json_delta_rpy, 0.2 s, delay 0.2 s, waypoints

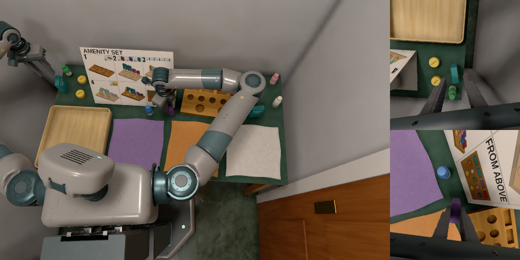R 472 -165 98, 0 0 -100, 83 -55 0, 21. L 634 401 178, 0 0 -100, -11 99 0, 44. Base. Camera -30 -275 1161, 34 -1 -94, -3 -100 0

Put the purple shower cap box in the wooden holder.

{"right": {"position": {"x": 30.5, "y": -69.7, "z": 13.2}, "rotation": {"roll": 0.1, "pitch": 0.0, "yaw": 5.8}, "grip": 0.15}, "left": {"position": {"x": 0.9, "y": -0.4, "z": -0.4}, "rotation": {"roll": 0.3, "pitch": -0.3, "yaw": 0.1}}}
